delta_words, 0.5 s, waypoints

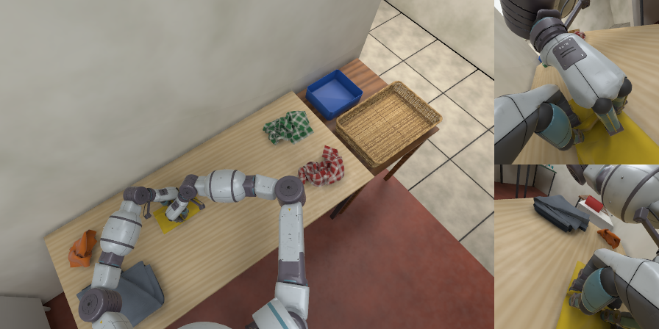R -384 1479 422, 1 100 0, -85 1 -52, 0, tips 22 43 154, 31 62 155, 5 64 154. L -427 1478 502, -1 100 0, -86 -1 -51, 0, tips 21 -43 154, 29 -63 155, 6 -63 154. Base. Camera 1500, -3 90 43, 100 4 0

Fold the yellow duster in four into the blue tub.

R up 7 tipaway 0t504539482i497474487m501488494 L left 1 up 7 tipaway 0t505459482i499526488m500510494 B500500500
